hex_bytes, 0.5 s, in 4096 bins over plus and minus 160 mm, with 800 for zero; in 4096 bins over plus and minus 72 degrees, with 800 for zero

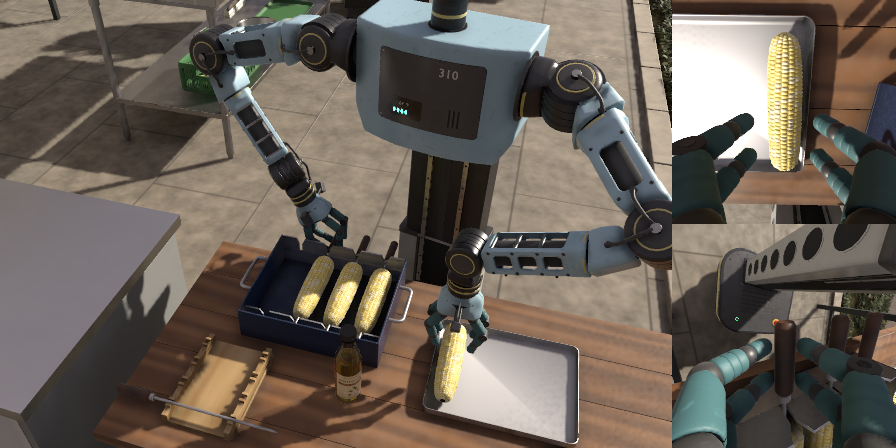R -11 1022 1176, 49 86 -12, 83 -50 -23, 21, tips 19 -18 130, 19 19 131, -19 19 131, -19 -18 131. L 227 965 823, 0 100 0, -96 0 29, 52, tips 19 34 131, 19 -34 131, -19 -34 131, -19 34 131. Base. Camera 1068, 0 64 77, 100 1 0

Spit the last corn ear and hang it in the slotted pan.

7F48276708087F97EDBA08007B980980083E8048008358038007C17F580080080080080080088F800800800800800800800800800800800800800800800
